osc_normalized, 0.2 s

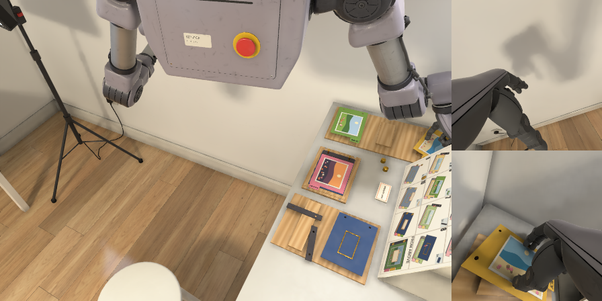R 364 -600 772, 3 16 -99, -46 -87 -16, 61, tips 14 9 124, 24 84 125, 5 87 125, -12 41 58, -27 38 54. L 487 386 893, 0 0 -100, -100 0 0, 96, tips 15 12 123, 26 -105 124, 5 -106 125, -16 -106 122, -40 -102 103. Base. Camera -591 -180 1619, 65 23 -73, 28 -96 -5

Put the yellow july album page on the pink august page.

[0.000, 0.001, 0.065, 0.000, 0.000, 0.000, 0.03, 0.000, 0.000, 0.000, 0.000, 0.000, 0.000, 0.000, 0.000, 0.000, 0.000, 0.006, -0.009, -0.001, 0.005, -0.009, 0.000, 0.000, 0.000, 0.000, 0.000, 0.000, -1.00, 0.000, 0.000, 0.000, 0.000, 0.000, 0.000, 0.000, 0.000, 0.000, 0.000, 0.000, 0.000, 0.000, 0.000, 0.000, 0.000, 0.000, 0.000]
